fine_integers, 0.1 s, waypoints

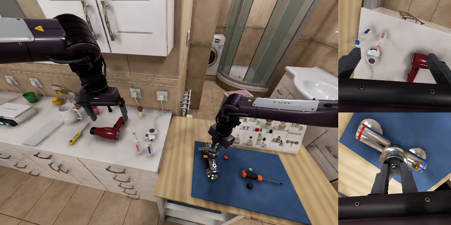R 510 -247 162, 0 0 -100, -84 -54 0, 18. L 486 226 401, 0 0 -100, 0 100 0, 110. Base. Camera 141 0 732, 75 0 -66, 0 -100 0
50992,-24652,16182,-27543,15069,78,1825,48589,22571,40099,0,-31397,0,11000,0,0,0

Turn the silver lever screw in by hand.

50997,-24637,16173,-30417,7828,99,1825,48568,22500,40107,1,-31407,0,11000,35,53,2
